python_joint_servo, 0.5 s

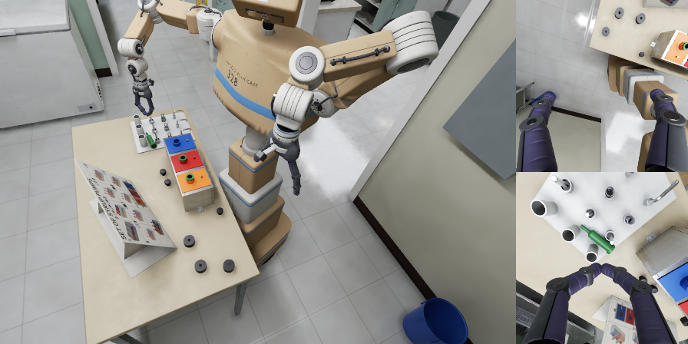R joints 83 80 -113 109 -57 -11 1, 278 -471 198, 8 3 -100, -42 91 0, 0, tips 0 -8 146, 0 5 147. L joints -9 147 26 126 -54 47 -110, 287 331 517, 0 0 -100, 0 -100 0, 126, tips 0 75 146, 0 -74 147. Torso joints 664. Base. Camera 688 586 1093, -49 -39 -78, -71 70 10
right.servo_j([1.456, 1.396, -1.969, 1.908, -0.999, -0.190, 0.019])
right.gripper.move(0.000)
right.move_thumb(0.000, -0.008, 0.146)
right.move_index(0.000, 0.005, 0.147)
left.servo_j([-0.149, 2.558, 0.451, 2.198, -0.944, 0.815, -1.915])
left.gripper.move(0.126)
left.move_thumb(0.000, 0.075, 0.146)
left.move_index(0.000, -0.074, 0.147)
torso.move(0.664)
base.move(0.000, 0.000, 0.000)

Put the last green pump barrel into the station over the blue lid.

right.servo_j([1.364, 1.385, -1.960, 1.942, -0.890, -0.303, 0.412])
right.gripper.move(0.002)
right.move_thumb(0.000, -0.016, 0.146)
right.move_index(0.000, 0.013, 0.146)
